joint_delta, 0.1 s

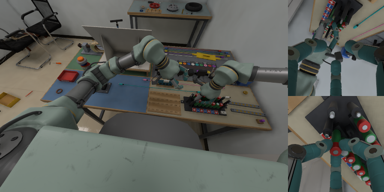R joints 102 54 -125 117 -116 76 -74, 421 -292 92, 0 0 -100, 43 -90 0, 13, tips 0 -14 147, 12 7 146, -13 7 147. L joints 63 14 -60 108 -131 88 117, 435 -134 221, 0 -70 -71, 50 62 -61, 33, tips 0 24 146, 21 -12 146, -22 -13 147. Torso joints 396. Base. Camera 94 8 615, 51 8 -86, 14 -99 0

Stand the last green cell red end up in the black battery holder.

R475501515494485501501487t499511495i487493493m515490491 L499500500500499499500499t500500500i500500500m501500500 T501 B500500500
